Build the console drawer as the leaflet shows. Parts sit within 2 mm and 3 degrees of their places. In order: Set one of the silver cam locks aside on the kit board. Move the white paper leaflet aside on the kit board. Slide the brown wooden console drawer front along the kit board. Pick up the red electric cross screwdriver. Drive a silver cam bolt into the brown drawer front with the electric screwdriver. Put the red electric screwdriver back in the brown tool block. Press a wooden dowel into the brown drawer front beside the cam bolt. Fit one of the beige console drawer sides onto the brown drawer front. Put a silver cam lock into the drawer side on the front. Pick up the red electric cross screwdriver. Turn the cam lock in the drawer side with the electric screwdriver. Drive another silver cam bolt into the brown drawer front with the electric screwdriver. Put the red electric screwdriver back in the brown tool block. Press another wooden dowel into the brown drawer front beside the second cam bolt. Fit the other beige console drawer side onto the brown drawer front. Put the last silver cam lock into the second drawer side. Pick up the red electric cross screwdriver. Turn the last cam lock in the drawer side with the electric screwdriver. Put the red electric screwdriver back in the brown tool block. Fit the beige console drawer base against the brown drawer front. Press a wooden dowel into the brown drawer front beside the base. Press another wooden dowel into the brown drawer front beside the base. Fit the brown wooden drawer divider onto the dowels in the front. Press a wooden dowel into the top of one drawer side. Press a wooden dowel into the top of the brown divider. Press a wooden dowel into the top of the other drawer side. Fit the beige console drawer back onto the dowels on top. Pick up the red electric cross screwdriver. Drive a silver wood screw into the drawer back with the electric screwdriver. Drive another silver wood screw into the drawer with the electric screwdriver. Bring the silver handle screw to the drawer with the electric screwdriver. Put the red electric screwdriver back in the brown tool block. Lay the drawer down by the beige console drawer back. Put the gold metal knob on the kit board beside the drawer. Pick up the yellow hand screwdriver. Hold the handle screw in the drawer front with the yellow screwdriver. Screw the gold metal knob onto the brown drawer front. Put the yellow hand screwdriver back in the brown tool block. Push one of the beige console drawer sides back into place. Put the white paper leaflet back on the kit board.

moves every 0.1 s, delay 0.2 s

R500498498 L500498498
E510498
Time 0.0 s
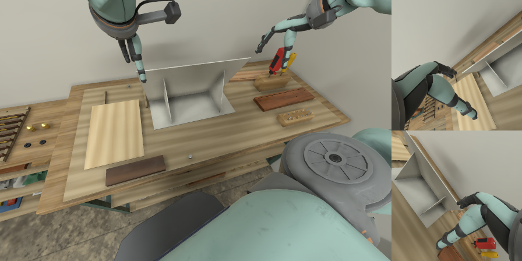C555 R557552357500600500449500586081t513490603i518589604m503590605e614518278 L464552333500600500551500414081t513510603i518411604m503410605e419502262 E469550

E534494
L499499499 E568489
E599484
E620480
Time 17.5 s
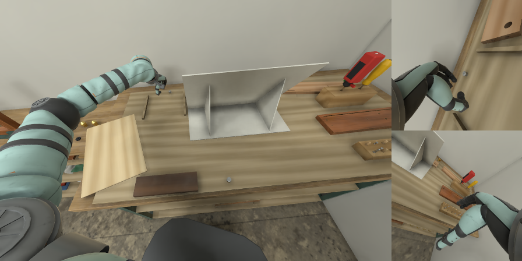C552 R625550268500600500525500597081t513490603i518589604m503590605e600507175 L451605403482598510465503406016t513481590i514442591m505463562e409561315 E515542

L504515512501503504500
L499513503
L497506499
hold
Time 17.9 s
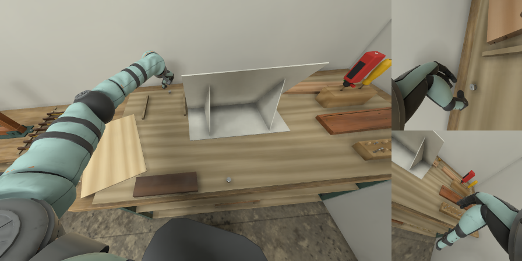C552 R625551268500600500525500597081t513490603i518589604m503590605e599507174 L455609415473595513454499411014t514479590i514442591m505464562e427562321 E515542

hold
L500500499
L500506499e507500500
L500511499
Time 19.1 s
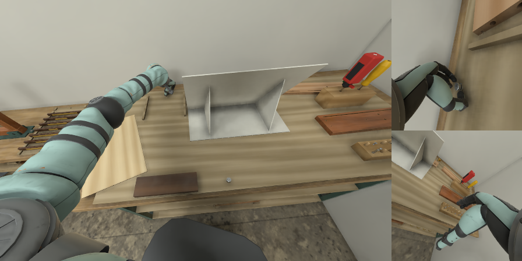C551 R625551268500600500525500597081t513490603i518589604m503590605e600508175 L455620416473595514454500411015t514479590i514441591m505463563e432566321 E515542

Lt501497500i500502501
Lt501495500i500505501
hold
Li501505500
Li501506500
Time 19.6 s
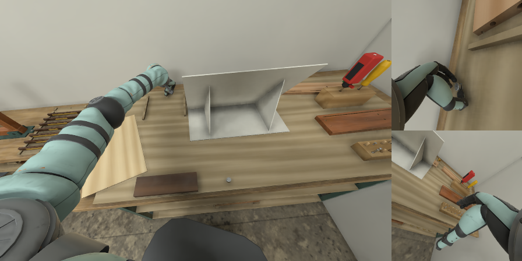C551 R625551268500600500525500597081t513490603i518589604m503590605e600508175 L455619416473595514454500411012t514477591i514442592m505463563e432566321 E515542

Lt500499500
Lt500499500i501506500
Lt500498500i501506500
Lt500498500i501506500
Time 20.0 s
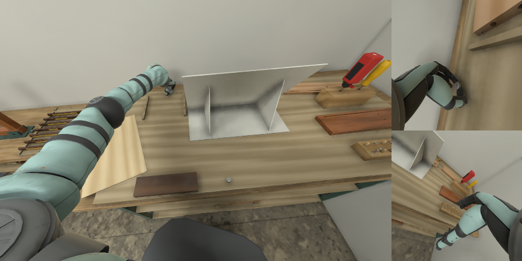C551 R625551268500600500525500597081t513490603i518589604m503590605e600508175 L455619416473595514454500411007t515474591i515445592m505463563e432566321 E515542

Lt500498500i500506500
Lt500501499i500502499
Lt500499498i500503498m500500499
Lt500496498i501505497m500500497
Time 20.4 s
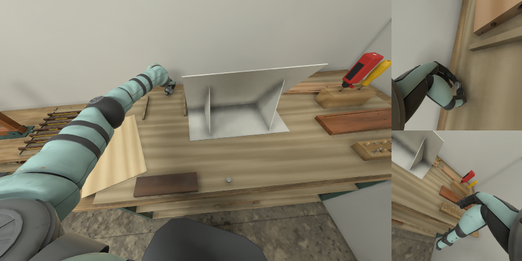C551 R625551268500600500525500597081t513490603i518589604m503590605e600508175 L455619416473595514454500411004t515473591i515449593m505463563e432566321 E515542

Lt501495497i501506497
Lt501495498i501506498m500500497
Lt501495498m500500497
hold
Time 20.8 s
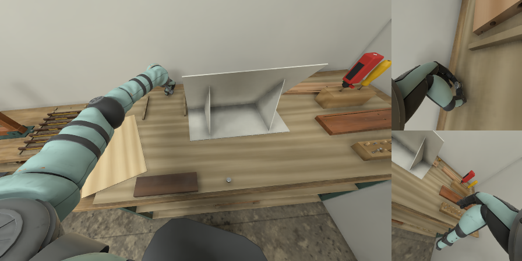C551 R625551268500600500525500597081t513490603i518589604m503590605e600508175 L455620416473595514454500411003t514473590i515451591m505463560e432566321 E515542

Lm500500497
Lt500495498
L499498498
L499492498i501506498m500500498
L499483499
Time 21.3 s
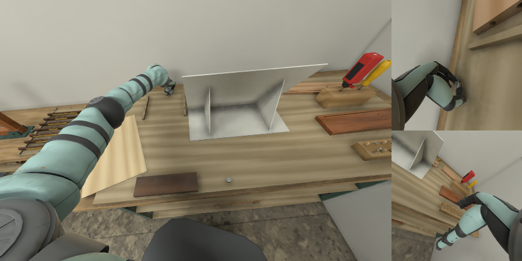C551 R625551268500600500525500597081t513490603i518589604m503590605e600508175 L455620416473595514454500411002t515472589i515451591m505463556e432566321 E515542

L499473498
L497468494t501494498m500499498
L493469481500499500500
L487473466
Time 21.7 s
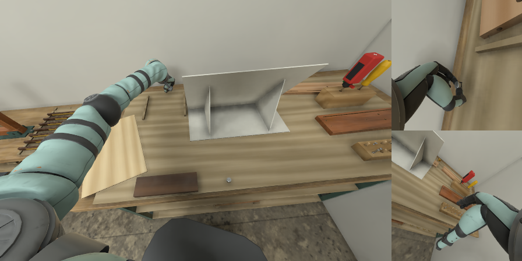C551 R625551268500600500525500597081t513490603i518589604m503590605e600508175 L455613416473595514454500411002t514472590i515452591m505463555e429564321 E515542

L483478456500498500500
L483482452e451486479
L489486450499498499500e459484479
L497489449499498499500
